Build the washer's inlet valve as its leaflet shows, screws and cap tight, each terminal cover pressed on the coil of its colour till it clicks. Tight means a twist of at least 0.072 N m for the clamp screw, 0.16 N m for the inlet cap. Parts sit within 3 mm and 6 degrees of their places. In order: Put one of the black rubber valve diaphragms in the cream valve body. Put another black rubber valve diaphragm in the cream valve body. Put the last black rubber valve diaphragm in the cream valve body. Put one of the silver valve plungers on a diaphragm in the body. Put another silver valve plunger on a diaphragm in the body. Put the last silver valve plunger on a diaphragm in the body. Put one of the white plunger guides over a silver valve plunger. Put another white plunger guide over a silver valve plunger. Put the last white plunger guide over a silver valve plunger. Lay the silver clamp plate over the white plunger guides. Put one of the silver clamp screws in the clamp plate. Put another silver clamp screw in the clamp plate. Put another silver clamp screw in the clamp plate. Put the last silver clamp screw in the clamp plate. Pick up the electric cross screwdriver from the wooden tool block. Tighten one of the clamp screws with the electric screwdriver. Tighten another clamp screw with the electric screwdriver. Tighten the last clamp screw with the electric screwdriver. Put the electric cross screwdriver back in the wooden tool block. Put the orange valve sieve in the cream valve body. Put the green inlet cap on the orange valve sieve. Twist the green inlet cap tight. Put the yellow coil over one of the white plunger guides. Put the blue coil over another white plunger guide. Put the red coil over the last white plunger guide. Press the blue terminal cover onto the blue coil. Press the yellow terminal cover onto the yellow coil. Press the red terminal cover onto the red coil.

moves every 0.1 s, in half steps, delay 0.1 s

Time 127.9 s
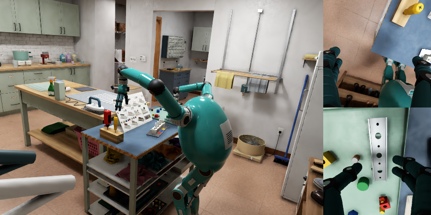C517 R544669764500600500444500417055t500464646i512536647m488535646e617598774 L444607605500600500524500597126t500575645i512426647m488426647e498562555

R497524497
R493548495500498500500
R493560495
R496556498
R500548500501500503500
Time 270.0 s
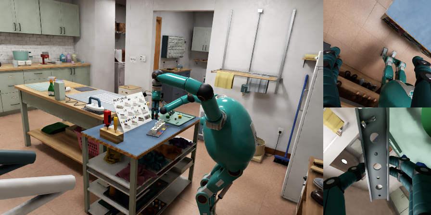C517 R530669807523516596435576503036t500473645i512526646m488527646e582624759 L499607577500600500503500600126t500575645i512426647m488426647e563561539

R493506495504496481500
R493508495504498481500
R494506498503498485500
R496504499500498490500
R497502501499500494500
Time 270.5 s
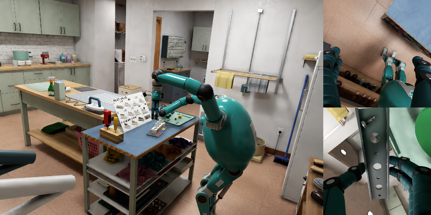C517 R528671806522509597448585504036t500473645i512526646m488527646e579627755 L499607577500600500503500600126t500575645i512426647m488426647e563561539

hold
hold
hold
R531494526505500503500
R556490549511500505500e539482542
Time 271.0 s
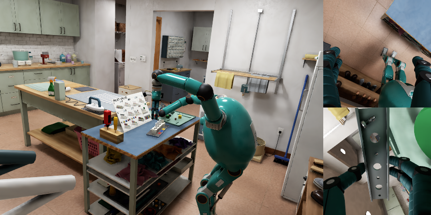C517 R528671806523509597449586504036t500473645i512526646m488527646e578628754 L499607577500600500503500600126t500575645i512426647m488426647e563561539

R551492545509500504500
R524498524
R508500510
hold
hold
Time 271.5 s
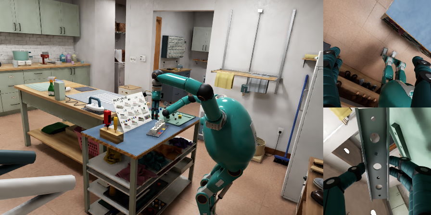C517 R536670815522504597447584508036t500473645i512526646m488527646e585625761 L499607577500600500503500600126t500575645i512426647m488426647e563561539

hold
hold
hold
R499476494495504504500
R497452491489510509500
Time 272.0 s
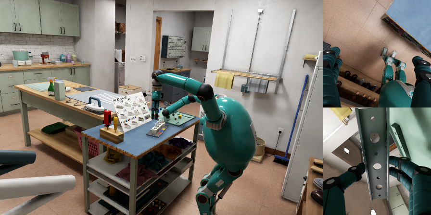C517 R536670814523505597447584508036t500473645i512526646m488527646e585625761 L499607577500600500503500600126t500575645i512426647m488426647e563561539

R492434480480518518500
R490436466472524527500
R484448453466528532500
R483468444464528534500
R481484440466528532500e481466482
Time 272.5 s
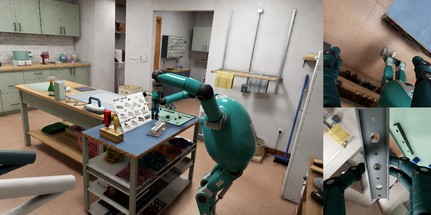C517 R534656806537534587431572501036t500473645i512526646m488527646e585615762 L499607577500600500503500600126t500575645i512426647m488426647e563561539

R482492441466528532500e479462481
R482494441466528535500e488462486
R484496443466528535500e496464492
R484498445467530533500e497466493
R484496445468530536500e504464501
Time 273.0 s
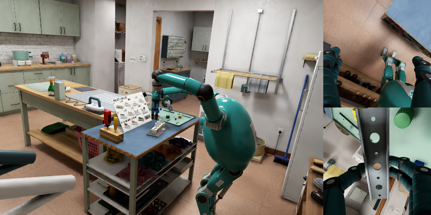C517 R530655789540570559412548502036t500473645i512526646m488527646e581606758 L499607577500600500503500600126t500575645i512426647m488426647e563561539

R486498444468528536500e518468510
R486498444468528536500
R485500441468528536500
R485500441468528536500
R486500436468528536500
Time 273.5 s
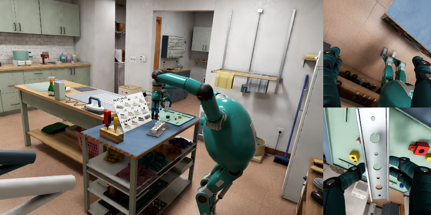C517 R525655773524594526403520517036t500473645i512526646m488527646e585600761 L499607577500600500503500600126t500575645i512426647m488426647e563561539

R483498430470528535500
R480500420474522531500
R477500414480516522500e511500508
R474500404489510512500
R473500398
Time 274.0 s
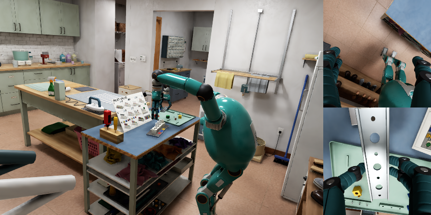C517 R520655751501600501406500534036t500473645i512526646m488527646e593601767 L499607577500600500503500600126t500575645i512426647m488426647e563561539

R471500397
R470500399
R470500399e450496456
R473502398e451492451
R474502401
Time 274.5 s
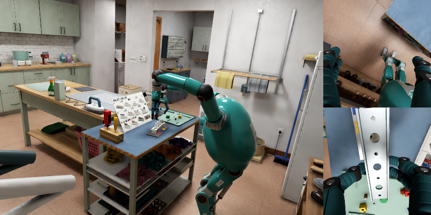C517 R512655723500600500406500535036t500473645i512526646m488527646e581601757 L499607577500600500503500600126t500575645i512426647m488426647e563561539

R473504406
R477510418
R480518430
R484520445
R490516459499500502500
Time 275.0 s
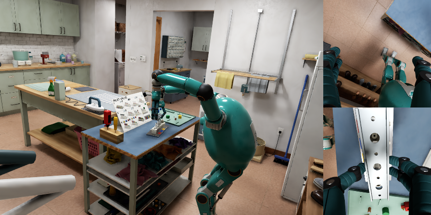C517 R506658701500600500406500535036t500473645i512526646m488527646e569602744 L499607577500600500503500600126t500575645i512426647m488426647e563561539

R493508478
R497502493
hold
hold
R503514502
R505524503498502499500
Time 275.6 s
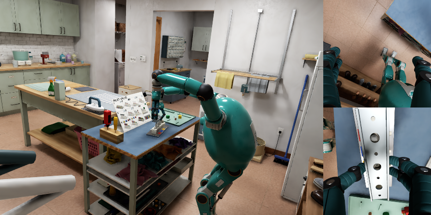C517 R505660697499600500406500535036t500473645i512526646m488527646e567603740 L499607577500600500503500600126t500575645i512426647m488426647e563561539

R503520502
hold
hold
hold
R500500500
R500506500
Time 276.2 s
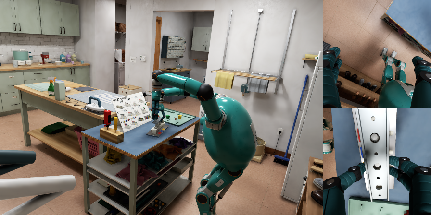C517 R506663697500600499407500536036t500473645i512526646m488527646e567605741 L499607577500600500503500600126t500575645i512426647m488426647e563561539

R500510500
R500510500
R500510500
R500510500
R500510500
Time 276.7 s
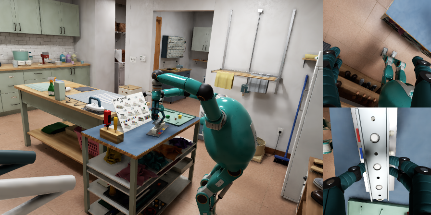C517 R506665697500600499407500536036t500473645i512526646m488527646e567607741 L499607577500600500503500600126t500575645i512426647m488426647e563561539

R500510500
R500510500
R500510500
R500510500e500498500
R500510500
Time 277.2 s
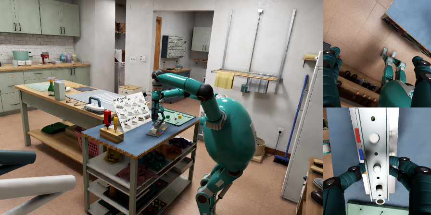C517 R506668697500600499407500536036t500473645i512526646m488527646e567608741 L499607577500600500503500600126t500575645i512426647m488426647e563561539

R500508500
R502510501
R500510500
R500510500
R500506500
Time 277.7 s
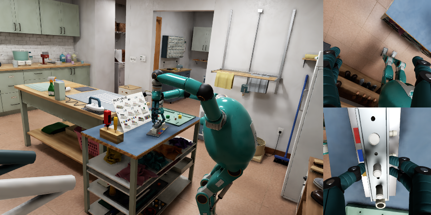C517 R506671697500600499407500536036t500473645i512526646m488527646e567609741 L499607577500600500503500600126t500575645i512426647m488426647e563561539

R500502500
hold
hold
R500500500
R498500499
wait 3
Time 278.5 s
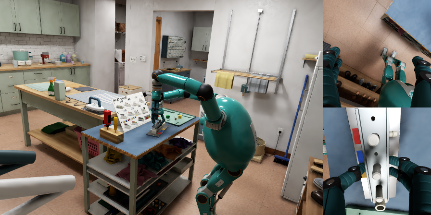C517 R506672697500600499407500536036t500473645i512526646m488527646e567610741 L499607577500600500503500600126t500575645i512426647m488426647e563561539

hold
R501502498
R501504498
R500504500
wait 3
Rt500520493i500485496
Rt500510497i500493498m500492498
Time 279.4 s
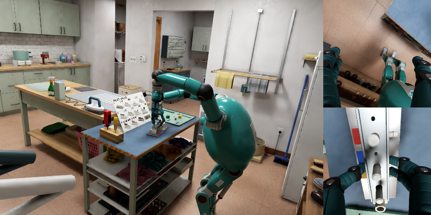C517 R506673697500600499407500536036t500473645i512526646m488527646e567610741 L499607577500600500503500600126t500575645i512426647m488426647e563561539

Rt500499500i500501500m500500501
Rt500498500i500502500m500502500
Rt500498500i500502500m500503500
Rt500497500i500503500m500504500
Rt500495500i500505500m500505500
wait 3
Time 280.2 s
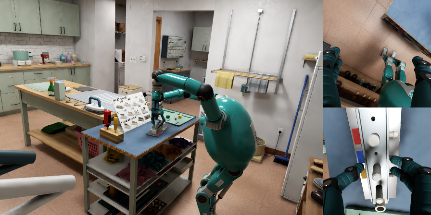C517 R506673697500600499407500536049t500467645i512532646m488533647e567610741 L499607577500600500503500600126t500575645i512426647m488426647e563561539

hold
hold
R500484500
R500466500
R500448500
R500444500
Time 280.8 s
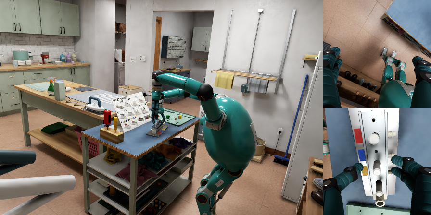C517 R506668697500600499407500536050t500466645i512533646m488534647e567608741 L499607577500600500503500600126t500575645i512426647m488426647e563561539

R500462500
hold
hold
hold
R515490530t500508500i500492500m500491499
R531482563500502500500t500511500i500488500m500488499e537486552
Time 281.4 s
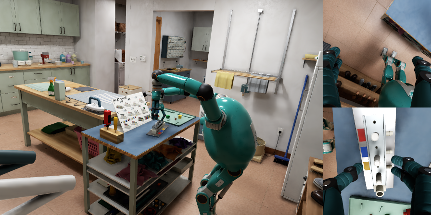C517 R506662697500600499407500536050t500466645i512533646m488534647e567605741 L499607577500600500503500600126t500575645i512426647m488426647e563561539

R544490591500504500500t500511500i500488500m500488500e554486569
R549502605500506500500t500511500i500488500m500489500e565494575
R552506611500506500500t500502500i500498500m500499500e573498573
R553506613499506497500t500509497i500494498m500494498
R553504613501506498500t500502500i500499500m500498500
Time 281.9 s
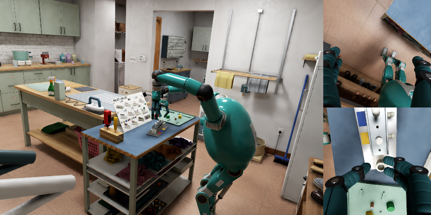C517 R517660721499600499408500539022t500480645i512519646m488520646e582603759 L499607577500600500503500600126t500575645i512426647m488426647e563561539

R555508614501506498500t500507498i500494499m500494499
R555506614500506500500t500499502i500499501m500499501
R553506613500508500500t500502500i500498500m500498500e574494537
R553506613500508500500t500510497i500493498m500492498e570488529
R553506613500508500500t500502500i500498500m500498500
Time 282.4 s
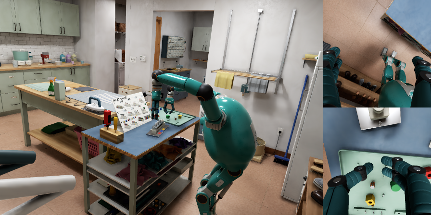C517 R531662752500600499411500545014t500484645i512515646m488516646e603602772 L499607577500600500503500600126t500575645i512426647m488426647e563561539

R553506613501506498500t500496502i500502501m500501501
R553506613501506498500
R553506613500506500500t500496501
R553506613502508501500
R552504611502508501500
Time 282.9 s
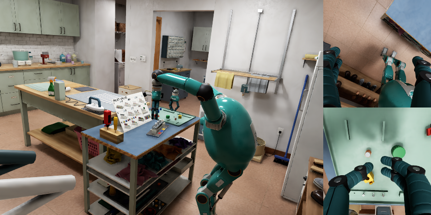C517 R545664782500600499413501550013t500484646i512515646m488514646e620602777 L499607577500600500503500600126t500575645i512426647m488426647e563561539

R551504609501506498500
R548506602501504498500e514496500
R544508591502504501500e509500501
R537510577502504501500e502504501
R529520559e494514501
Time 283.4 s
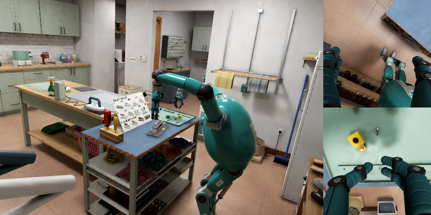C517 R558665810499600499416500555014t500484645i512515646m488515646e626602778 L499607577500600500503500600126t500575645i512426647m488426647e563561539

R516524540503502499500
R508534520
R503522507
hold
hold
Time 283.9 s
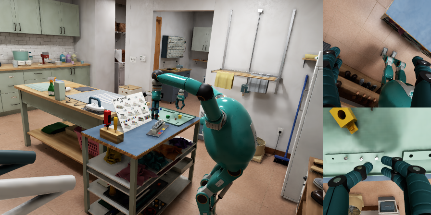C517 R562672820500600500417500556014t500484645i512515646m488515646e624606779 L499607577500600500503500600126t500575645i512426647m488426647e563561539

hold
hold
R501520498
R501540496499500502500
R501546496
R500542500
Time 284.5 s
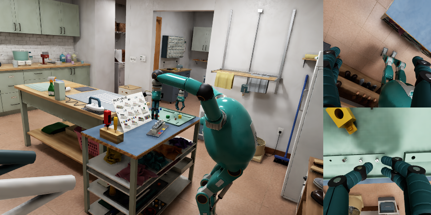C517 R562676819500600500417500556014t500484645i512515646m488515646e625607779 L499607577500600500503500600126t500575645i512426647m488426647e563561539

R500536500500502500500
R500526500
R500514500
hold
hold
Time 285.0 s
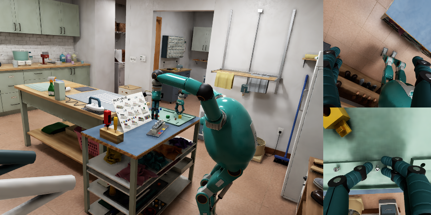C517 R562684819499600499418500557014t500484645i512515646m488515646e624610779 L499607577500600500503500600126t500575645i512426647m488426647e563561539

hold
Rt500507500i500515500m500495500
hold
Rt500506500i500516500
hold
Rt500502500m500498500
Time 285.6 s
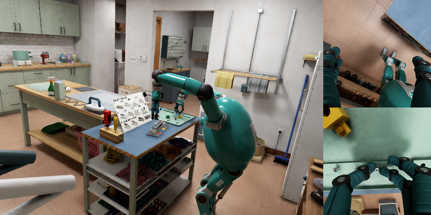C517 R562684819499600499418500557013t500490646i512529647m488511647e624610779 L499607577500600500503500600126t500575645i512426647m488426647e563561539

Rt500502500m500497500
Rt500503499m500496499
Rm500495499
Rm500495498
hold
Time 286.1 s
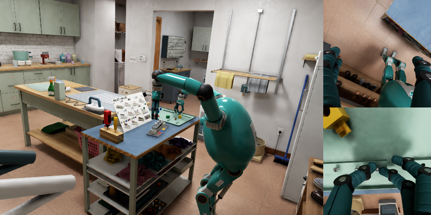C517 R562684819499600499418500557014t500491646i512534647m488510647e624610779 L499607577500600500503500600126t500575645i512426647m488426647e563561539

hold
Rt500499500m500501499
hold
Rt500500499
Rt500501499
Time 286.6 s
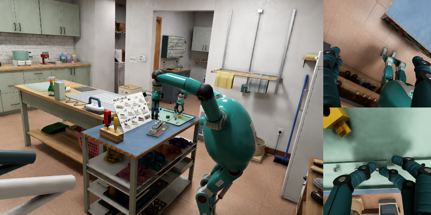C517 R562684819499600499418500557015t500490646i512534647m488510646e624610779 L499607577500600500503500600126t500575645i512426647m488426647e563561539

Rt500502499m500498500
Rt500503499m500497500
Rt500503500m500496500
Rm500496500
Rt500502501m500495500
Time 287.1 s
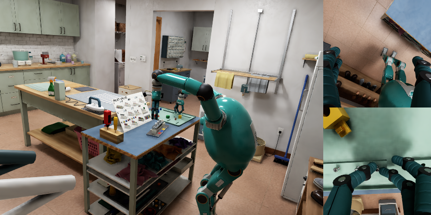C517 R562684819499600499418500557013t500491645i512534647m488510647e624610779 L499607577500600500503500600126t500575645i512426647m488426647e563561539

Rm500495499
Rt500501500m500495498
Rt500500499m500496496
Rt500500498m500495496
Rt500501497m500495496
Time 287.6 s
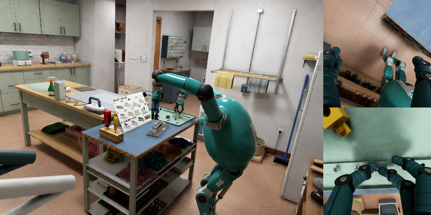C517 R562684819499600500418500557013t500491646i512534647m488509647e624610779 L499607577500600500503500600126t500575645i512426647m488426647e563561539

Rt500502496
Rm500497500
Rt500502499m500498502
Rt500501502m500499503
hold
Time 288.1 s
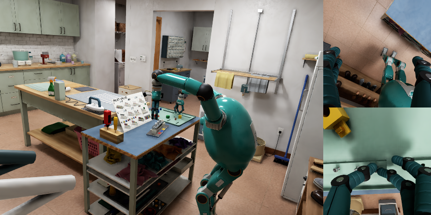C517 R562684819499600499418500557011t500492643i512534647m488507646e624610779 L499607577500600500503500600126t500575645i512426647m488426647e563561539

hold
R502502501
hold
hold
Rm500500497
Rt500501500m500504497
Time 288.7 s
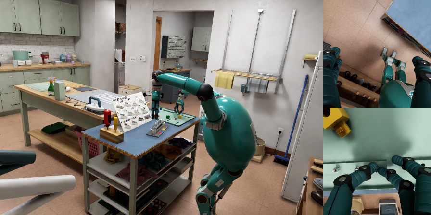C517 R562684819499600499418500557011t500492645i512534647m488508648e624610779 L499607577500600500503500600126t500575645i512426647m488426647e563561539

Rm500505498
Rt500501500m500503498
Rm500499500
Rm500497501
hold
